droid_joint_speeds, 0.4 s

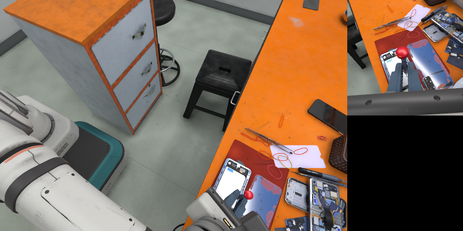R joints 94 48 48 49 72 -82, 160 -757 101, 69 -30 -66, -40 -92 0, 8. Torso joints 197. Camera 78 -651 516, 41 23 -88, 48 -88 -1

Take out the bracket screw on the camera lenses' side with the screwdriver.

[-0.26, -0.38, 0.69, -0.08, -0.90, 0.46, 1.00, 0.000]
